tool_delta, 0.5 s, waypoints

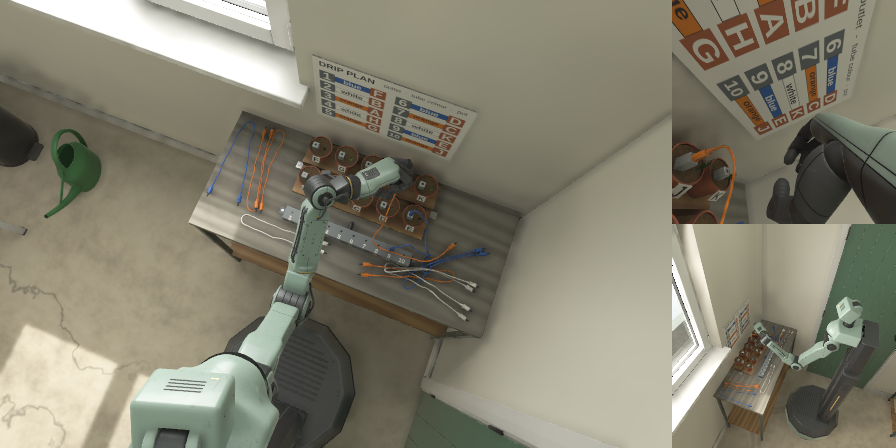R 182 1272 431, 67 73 -13, 65 -50 57, 12, tips 23 34 128, 23 78 130, 8 53 89, -13 48 79. Base. Camera 1519, 0 97 24, 100 0 0

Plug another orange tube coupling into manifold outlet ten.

R444490560521515558501t499499500i500500500m500500500r500500499 B500500500
